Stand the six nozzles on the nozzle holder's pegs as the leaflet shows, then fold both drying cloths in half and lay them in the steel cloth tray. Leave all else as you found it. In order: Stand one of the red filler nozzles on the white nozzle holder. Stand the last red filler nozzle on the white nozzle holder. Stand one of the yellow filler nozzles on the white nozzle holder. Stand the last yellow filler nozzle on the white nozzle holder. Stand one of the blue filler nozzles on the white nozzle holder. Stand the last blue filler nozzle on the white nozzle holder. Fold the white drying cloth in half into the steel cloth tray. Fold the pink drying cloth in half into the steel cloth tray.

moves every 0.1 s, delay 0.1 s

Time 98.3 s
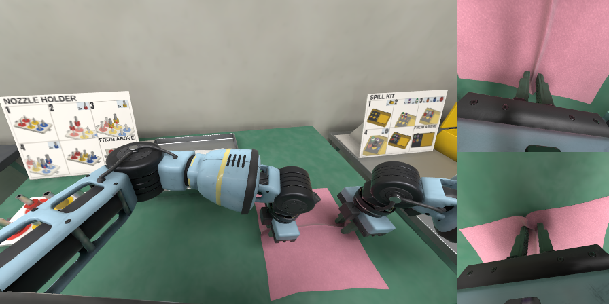C543 R586620293500600499504499400013e641553243 L533620291500600501505501400012e456561301 E503543

R501503499499500500495
L499503501501500500497
R501504499499500500497
hold
hold
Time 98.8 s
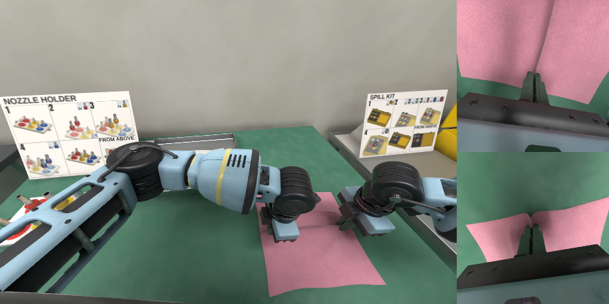C543 R586620293500600499505499400003e641553243 L533620291501600501505501400002e456561301 E503543

hold
R501504499499500500497
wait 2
R501490499 L500490501
R501475499 L500476501
R501460500 L500460500
R500452499 L499453500
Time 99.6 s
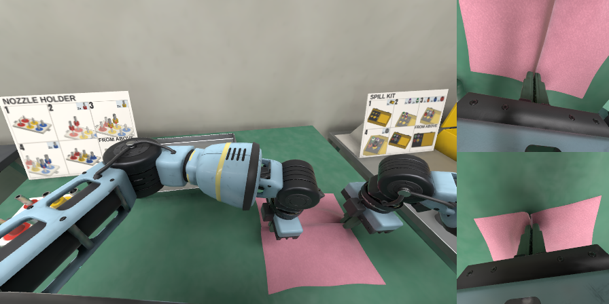C543 R586611293500600498505498400002e641551242 L533610291501600502505502400002e456556301 E503543

R500449499e501482500 L500450500
R500449500 L500450500e503471501
R500449500 L500450500e503470500
R499451501500500500500 L498452501e501470499
R490458509502500500500 L489458509501500500500e491463499
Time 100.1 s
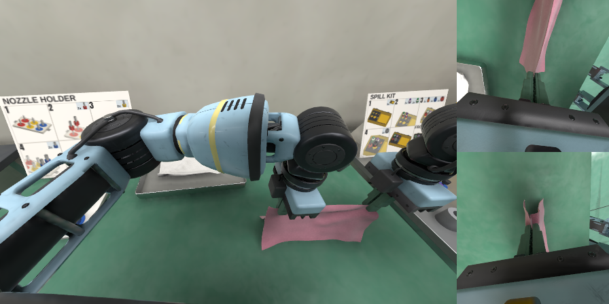C543 R585584293500600499505499400002e641542243 L533583292500600502505502400002e456541301 E503543

R478466520504500501500 L478467519504499500500e478468501
R466482530506500501500 L467482528506499501500e468483503
R460495536507499500500 L460495534507499501500e462495504
R457500539508499500500 L458499536507499501500e459498503
R457501539509499501500 L457501536508499501500e460500501
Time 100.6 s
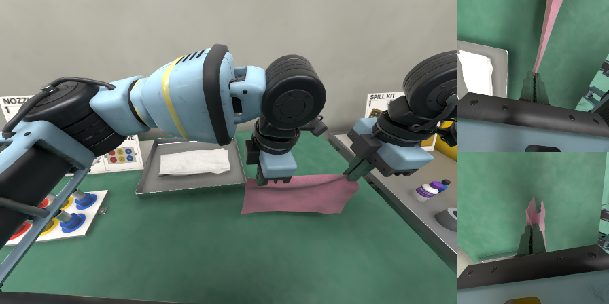C543 R568574309499600509506509401002e630537262 L516574306500599512506512401002e439532303 E503543

R457501538509499501500 L457500535508499502500e459498498
R457500538509499501500 L457499535508499501500
R457502538509499501500 L458500536508499501500
R458502538509499502500 L458501536508499501500
R458501539509499501500 L458500536508499501500
